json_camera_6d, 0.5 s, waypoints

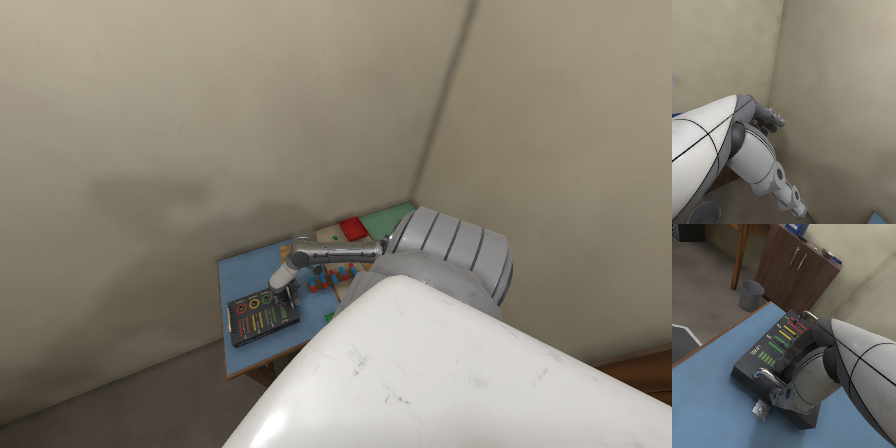R -168 261 783, 6 74 67, -85 40 -36, 24, tips 15 29 134, 25 68 136, 6 69 135, -11 69 131. L -417 271 -159, -13 -9 99, 99 2 13, 104, tips 9 10 133, 25 -112 135, 7 -113 135, -11 -113 131. Base. Head -58 47. Camera 823, 0 -68 -74
{"right": {"position": [-0.168, 0.261, 0.783], "rotation": [0.531, 0.545, -0.649, -0.845, 0.395, -0.360], "gripper": 0.024, "thumb": [0.015, 0.029, 0.134], "index": [0.025, 0.068, 0.136], "middle": [0.006, 0.069, 0.135], "ring": [-0.011, 0.069, 0.131]}, "left": {"position": [-0.417, 0.271, -0.159], "rotation": [0.031, -0.996, -0.084, 0.991, 0.019, 0.131], "gripper": 0.104, "thumb": [0.009, 0.010, 0.133], "index": [0.025, -0.112, 0.135], "middle": [0.007, -0.113, 0.135], "ring": [-0.011, -0.113, 0.131]}, "base": [0.000, 0.000, 0.000], "head": [-1.004, 0.828]}

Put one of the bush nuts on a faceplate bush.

{"right": {"position": [-0.167, 0.230, 0.749], "rotation": [0.532, 0.544, -0.649, -0.845, 0.396, -0.360], "gripper": 0.020, "thumb": [0.015, 0.032, 0.134], "index": [0.025, 0.068, 0.135], "middle": [0.007, 0.069, 0.135], "ring": [-0.011, 0.070, 0.131]}, "left": {"position": [-0.416, 0.271, -0.160], "rotation": [0.031, -0.996, -0.085, 0.991, 0.020, 0.131], "gripper": 0.104, "thumb": [0.009, 0.010, 0.133], "index": [0.025, -0.112, 0.135], "middle": [0.007, -0.113, 0.135], "ring": [-0.011, -0.113, 0.131]}, "base": [0.000, 0.000, 0.000], "head": [-1.003, 0.828]}
